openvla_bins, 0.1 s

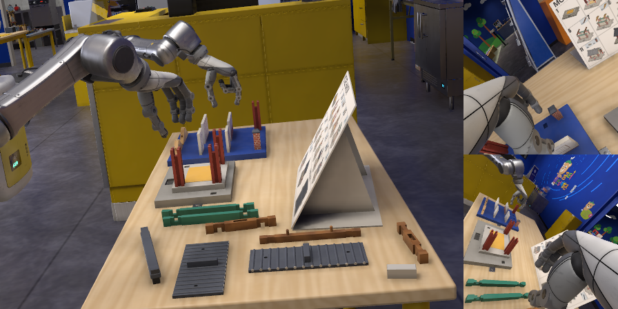R -128 -64 1359, 25 84 48, 49 -54 68, 40, tips 14 23 134, 25 79 135, 6 79 136, -11 80 131. L -18 -159 1954, 12 95 28, -99 11 5, 32, tips 13 -18 134, 16 -84 136, 7 -47 80, -11 -44 71. Base. Camera 536, -11 -96 -27

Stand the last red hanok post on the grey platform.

128 128 128 128 128 128 97 128 128 128 128 128 128 128 128 128 128 128 128 135 122 145 128 128 128 78 128 128 128 128 128 128 128 128 128 128 128 128 128 128 128
